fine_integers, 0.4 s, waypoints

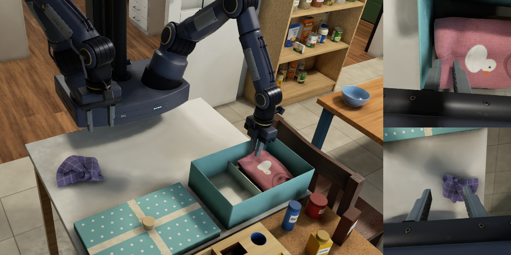R 383 -240 272, 0 0 -100, -1 -100 0, 50. L 504 278 85, 0 0 -100, 100 3 0, 17. Base. Camera 1258 -562 945, -66 48 -58, 53 84 10
38254,-23993,27191,-31392,137,-37,4974,50424,27792,8500,21838,22576,58,1747,0,0,0

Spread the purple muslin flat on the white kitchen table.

38236,-23996,27201,-31388,138,-43,4974,50844,27791,14526,21839,22586,53,2447,-26,1,0
